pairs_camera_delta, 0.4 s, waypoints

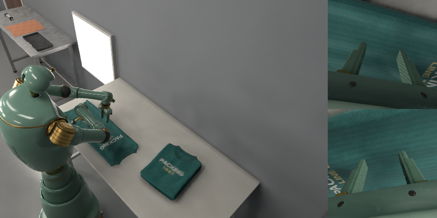R -535 135 1913, 9 63 77, -70 -50 50, 57. L -449 77 1984, -19 79 58, 70 52 -49, 55. Base. Camera 1496, 5 -73 -68

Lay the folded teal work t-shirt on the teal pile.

R: position x=-3 y=+38 z=+28 rotation rx=+0.3 ry=-0.4 rz=+0.5 | L: position x=+1 y=+36 z=+30 rotation rx=-0.3 ry=+0.1 rz=-0.8
